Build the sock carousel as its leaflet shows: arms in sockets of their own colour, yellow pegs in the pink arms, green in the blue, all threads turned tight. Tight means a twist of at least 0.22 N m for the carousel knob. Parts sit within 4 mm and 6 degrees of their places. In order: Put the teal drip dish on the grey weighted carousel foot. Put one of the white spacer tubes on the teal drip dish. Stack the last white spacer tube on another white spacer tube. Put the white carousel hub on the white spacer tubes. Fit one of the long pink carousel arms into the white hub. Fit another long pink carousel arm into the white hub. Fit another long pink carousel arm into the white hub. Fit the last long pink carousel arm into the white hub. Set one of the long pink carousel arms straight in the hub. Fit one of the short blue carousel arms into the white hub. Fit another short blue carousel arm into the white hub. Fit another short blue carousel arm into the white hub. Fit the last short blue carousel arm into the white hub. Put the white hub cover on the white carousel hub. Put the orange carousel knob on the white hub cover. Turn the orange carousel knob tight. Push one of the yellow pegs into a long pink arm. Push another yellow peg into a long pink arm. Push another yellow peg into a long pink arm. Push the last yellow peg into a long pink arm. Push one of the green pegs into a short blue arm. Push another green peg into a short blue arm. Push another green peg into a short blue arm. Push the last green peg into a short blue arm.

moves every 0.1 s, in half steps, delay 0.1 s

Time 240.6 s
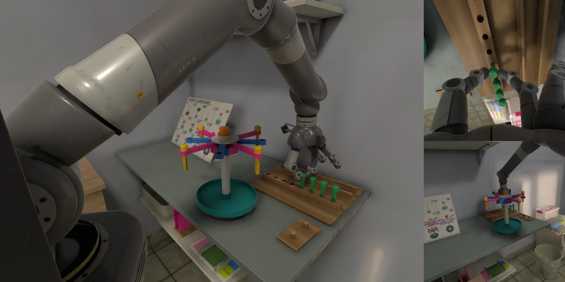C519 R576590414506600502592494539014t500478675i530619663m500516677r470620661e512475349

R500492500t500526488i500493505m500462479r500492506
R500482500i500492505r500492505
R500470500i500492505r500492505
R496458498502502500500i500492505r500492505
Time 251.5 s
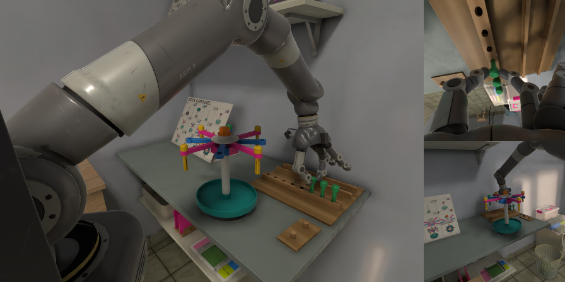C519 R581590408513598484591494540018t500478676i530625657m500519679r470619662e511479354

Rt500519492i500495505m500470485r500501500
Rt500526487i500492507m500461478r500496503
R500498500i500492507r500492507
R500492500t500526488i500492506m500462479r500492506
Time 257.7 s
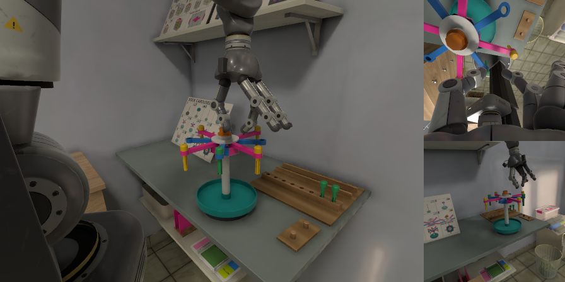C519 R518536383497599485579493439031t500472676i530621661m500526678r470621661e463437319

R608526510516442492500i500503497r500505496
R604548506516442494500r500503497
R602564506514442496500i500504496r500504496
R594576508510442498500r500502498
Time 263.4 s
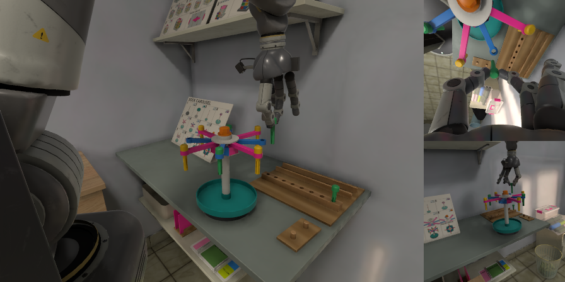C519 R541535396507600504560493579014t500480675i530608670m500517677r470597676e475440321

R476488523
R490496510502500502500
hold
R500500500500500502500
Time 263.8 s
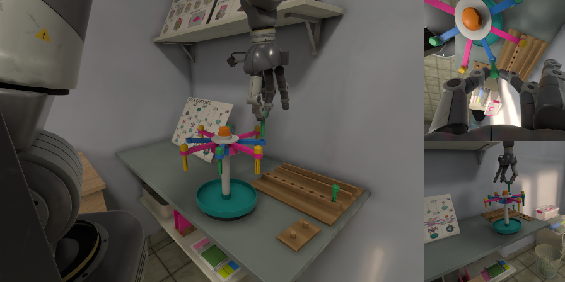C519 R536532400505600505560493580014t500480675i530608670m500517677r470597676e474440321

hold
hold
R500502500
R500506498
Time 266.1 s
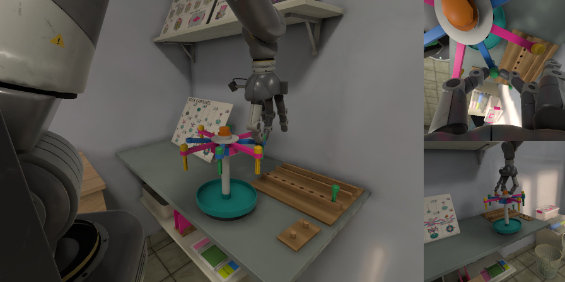C519 R537549400504600506560493580019t500477675i530608670m500520678r470597676e479442324

R506478496500498500500t500494500i500507495r500516491
R514476492500496498500t500496501r500520487
R530488481498488498500i500511491r500516488
R545506473496480496500i500509492m500501500
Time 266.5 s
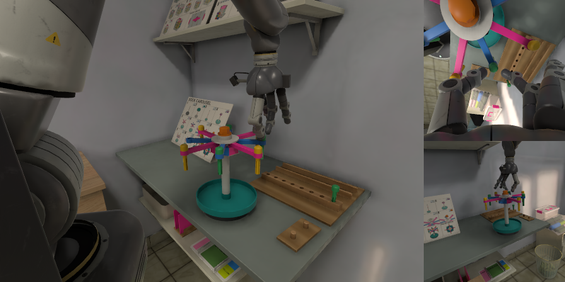C519 R538545399504600506558493581029t500472675i530613667m500525678r470611668e478441322

R563532471496470494500i500509492r500508493
R573552470498460494500i500509492
R578566478498454496500i500507494e568532498
R582572486498450498500
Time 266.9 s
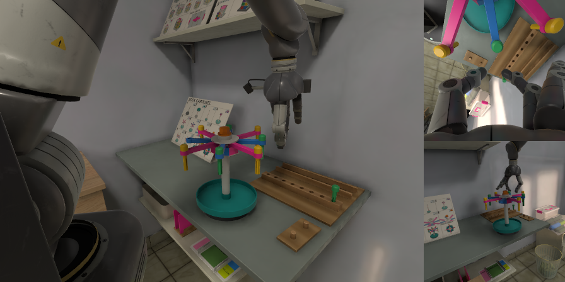C519 R551551393507600505538493592031t500471676i530620661m500526678r470623658e485444322

R586570496500450500500r500501499
R586568506502450502500
R588564510500450504500
R592560510500452504500
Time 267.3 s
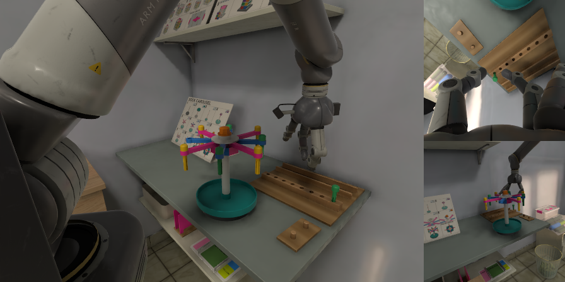C519 R570567392503600506500494600031t500471676i530624657m500526678r470624657e505456324

R582554510500458502500
R568544508500466500500
R548530507500476500500
R530520503500484500500
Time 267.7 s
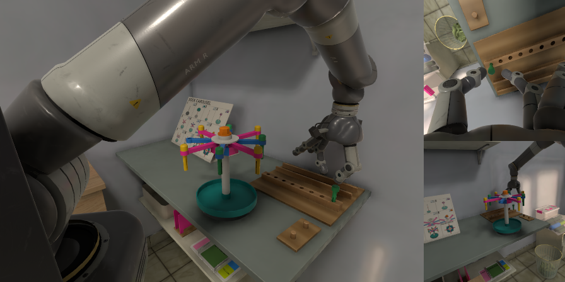C519 R588579393498600506468494594031t500471676i530625657m500526678r470624657e521474328

R514510502
R502502500502498498500
hold
hold
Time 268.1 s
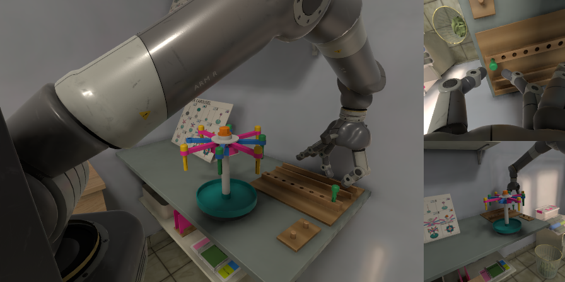C519 R592582394497600506460494592031t500471676i530625657m500526678r470624657e524479329

hold
hold
R498510502
R498522502
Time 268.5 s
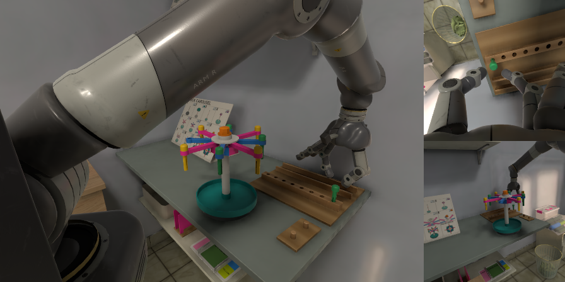C519 R592582394498600506461494592031t500471676i530625657m500526678r470624657e524478329

R498532502498500500500
R500534500
R500528500
R500516500
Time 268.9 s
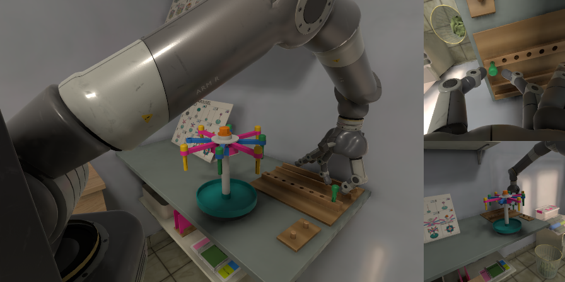C519 R592589394498600505461494592031t500471676i530625657m500526678r470624657e525481330

R500506500
hold
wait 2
Rt500505500m500496500
hold
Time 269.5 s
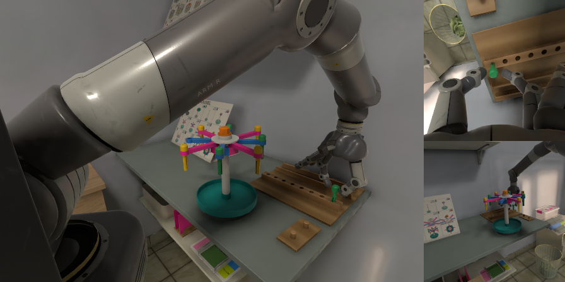C519 R592590394498600505461494592031t500471676i530625657m500526678r470624657e526482330

Rt500505500m500496500
Rt500505500m500496500
Rt500505500m500496500
Rt500505500m500496500
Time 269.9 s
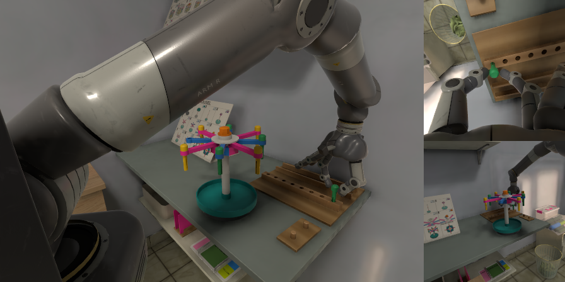C519 R592590394498600505461494592021t500477676i530625657m500521678r470624657e526482330

Rt500501500m500499500
Rt500509496i500498502m500484494r500497503
Rt500519491i500495505m500470485r500494505
Rt500526487i500491508m500461478r500493506
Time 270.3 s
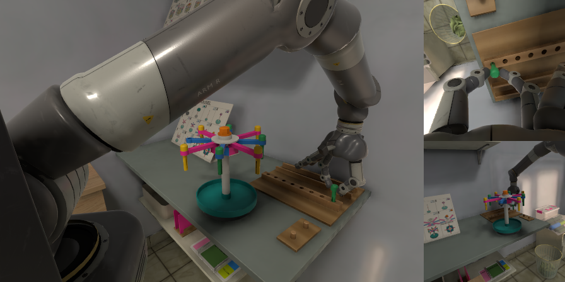C519 R592590394498600505461494592016t500480676i530624657m500519678r470624657e526482330

R500496500i500492507m500462479r500492506
R498492500i500492506r500492506
R498480500i500492506r500492506
R500468498r500492505
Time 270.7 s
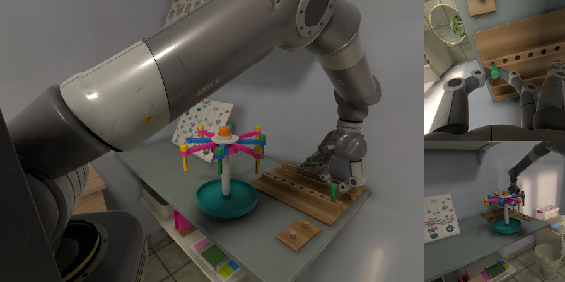C519 R592589394498600505461494592014t500481675i530614666m500518677r470615665e526482330

R496456496i500498501r500492505
R488446490500502500500r500492505e484468480
R476432483502506498500r500492505
R463422473502510496500i500497502r500491504
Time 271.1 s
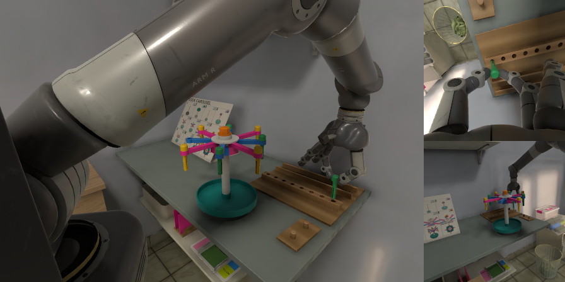C519 R591580393498600505461494592014t500481675i530607670m500518677r470605671e523476328

R449416469502512496500i500495503r500494503
R437412471502512496500i500496502r500495502
R431410474500510496500
R426410482500510498500i500498501
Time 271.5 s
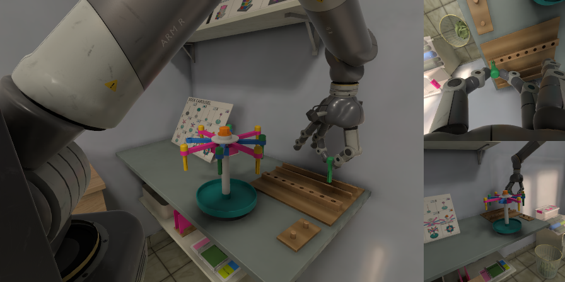C519 R580562387503600507469494595014t500481675i530603673m500518677r470596676e509459320

R422412488500508498500i500496502
R418416494500506498500
R412422498
R406426502498504502500i500497501
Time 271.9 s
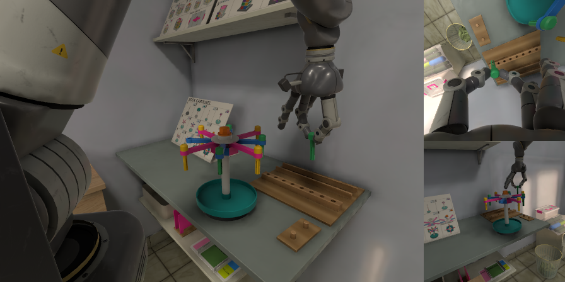C519 R563542384507599508475494597014t500481675i530600674m500518677r470595676e489444315

R404434508
R398440512498498504500
R394450516498496504500i500497501
R392458518498494506500
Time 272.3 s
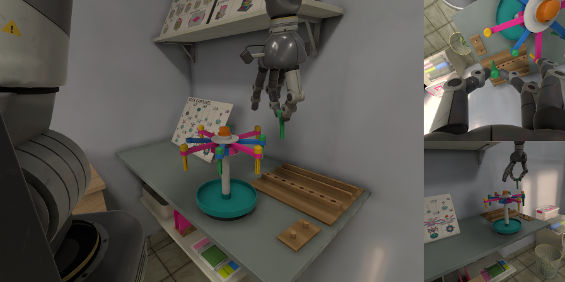C519 R542527385507599507476494597014t500481675i530597675m500518677r470595676e469437312

R390468522498492508500
R387480527498492508500
R387492533498490508500
R391504538496490508500
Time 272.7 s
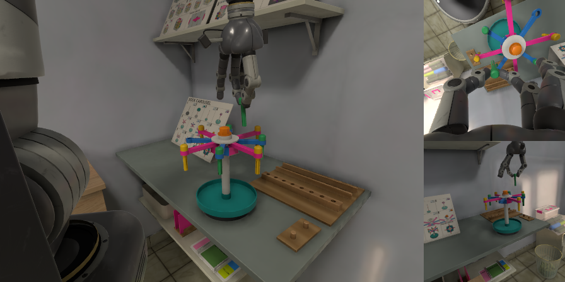C519 R517520390503600507471494596014t500481675i530594676m500518677r470595676e453434310

R397518546496490506500
R405532554498490506500
R415538558500492506500
R433540555500492504500
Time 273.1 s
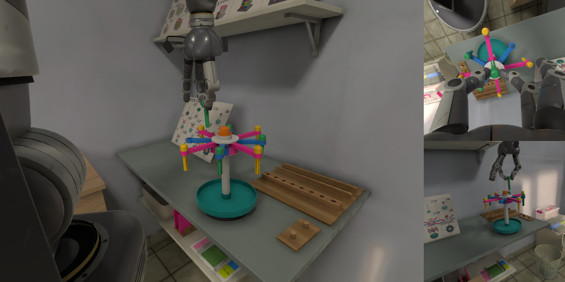C519 R494524400499600505464495593014t500481675i530594676m500518677r470595676e450434311

R453534545e538506521
R471524533502498500500e532506513
R486512518e518502508
R494504508e504500504
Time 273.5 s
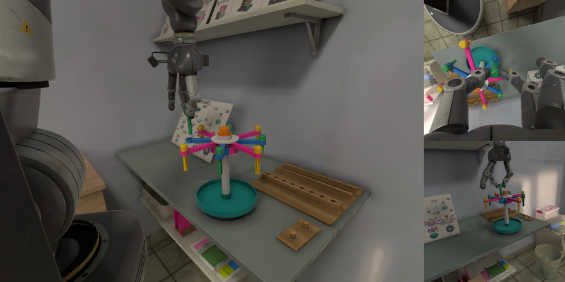C519 R483531410498600504461496592014t500481675i530594676m500518677r470595676e458436316

hold
hold
hold
R500502498
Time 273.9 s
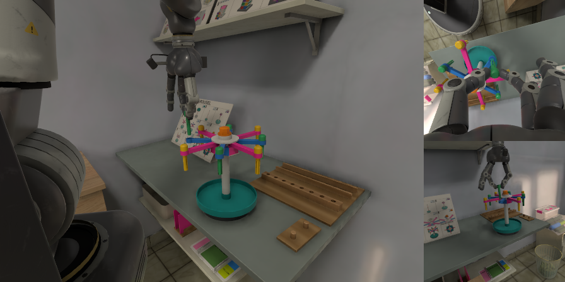C519 R482532411498600505461495592014t500481675i530594676m500518677r470595676e459436316

R502502498502498502500
R502504496504498502500
R502506496504500502500
R500506496504500502500
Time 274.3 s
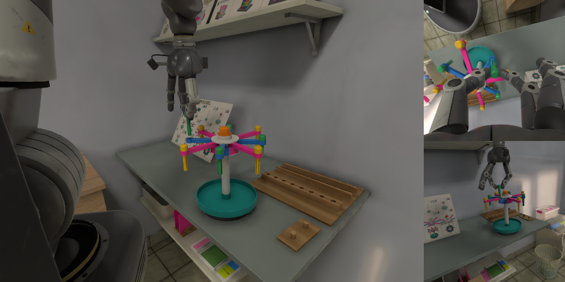C519 R483533411497600506460493591014t500481675i530594676m500518677r470595676e458435315

R502508498504500502500
R502514498
R502522498
R500536500
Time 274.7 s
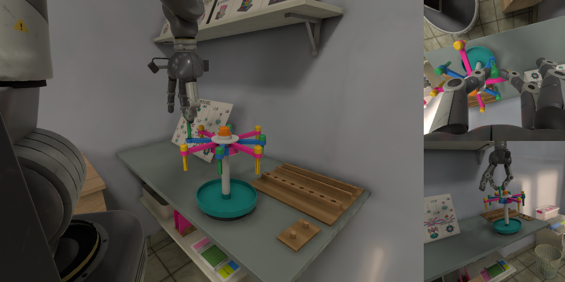C519 R483535410496600509460490591014t500481675i530594676m500518677r470595676e457435315

R500546500
R500552500
R500550500
R498536500
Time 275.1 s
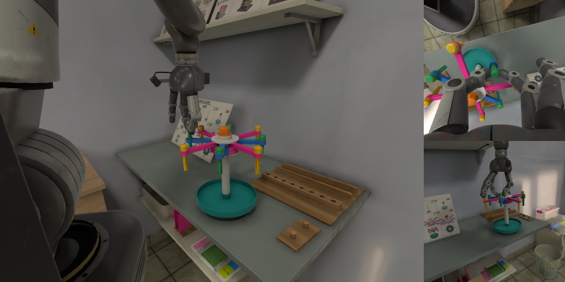C519 R483544410495600508461490591014t500481675i530594676m500518677r470595676e461436317

R500518500
R500506500
R500502500
hold
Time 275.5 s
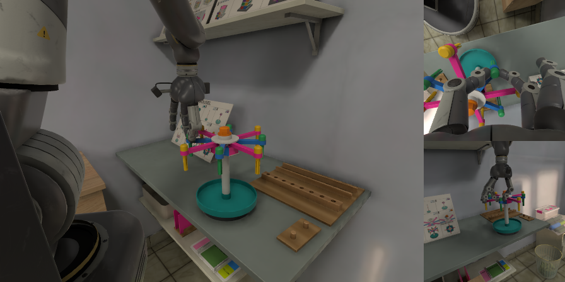C519 R483550410496600509460490591014t500481675i530594676m500518677r470595676e464437318

hold
Rt500513495m500479491
R500498500t500500501m500499500
R500496500t500498500m500501500
R500494500t500498500m500502500
R500492500t500497499m500503499
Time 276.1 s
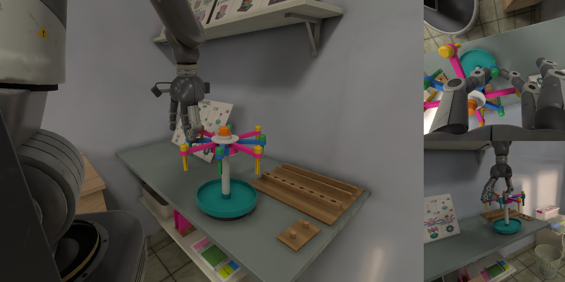C519 R483549410496600509460490591017t500479676i530594676m500520678r470595676e464437318

R500486500t500494500i500509496m500505500r500508496
R500474496t500494500i500517491m500505500r500517491
R498462490i500517490m500503501r500517490
R494448480i500516489r500516489
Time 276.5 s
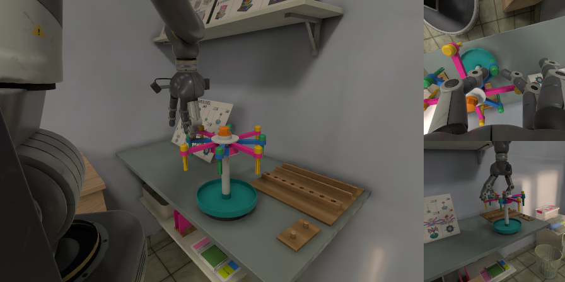C519 R483546410496600509460490591027t500474675i530603673m500525677r470603672e461436317

R491438466t500498501i500514489r500514490
R487430452i500511492
R485428442i500507495r500506495
R483434442e405506468
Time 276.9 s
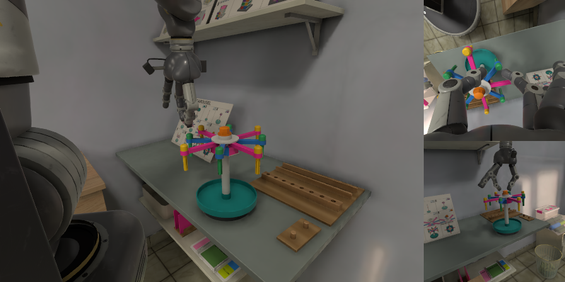C519 R481532403496599510460490591031t500472676i530622659m500526678r470622659e445434310

R487444450r500502498e425508476
R491460466r500504496e458506483
R496476478e484504488
R498490490498500502500
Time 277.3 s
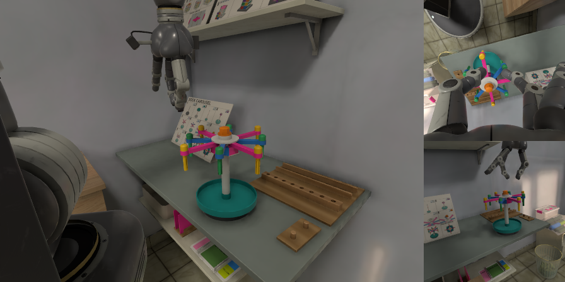C519 R478520392496599510460489591032t500471676i530624657m500526678r470622660e427436303

hold
hold
R502500500
hold
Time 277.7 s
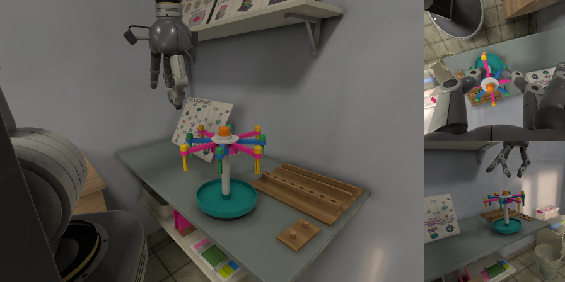C519 R477519391495599509460490591032t500471676i530624657m500526678r470622659e427436303

hold
hold
hold
hold
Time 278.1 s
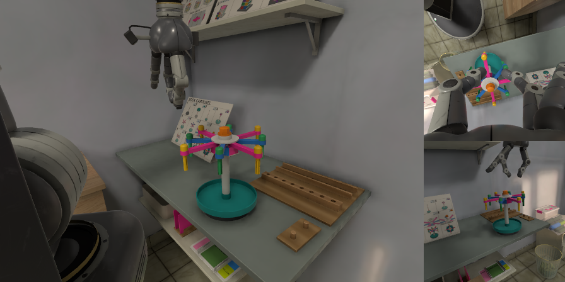C519 R477518391495599509460490591032t500471676i530624657m500526678r470622659e427436303

hold
hold
hold
hold
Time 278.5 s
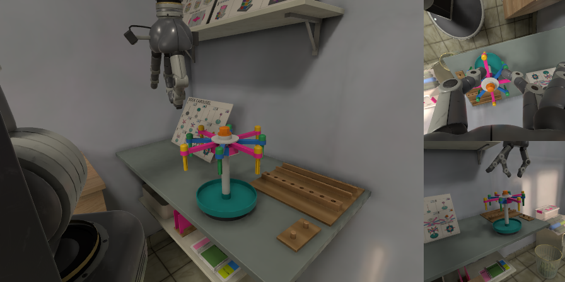C519 R477518391495599509460490591032t500471676i530624657m500526678r470622659e427436303

done
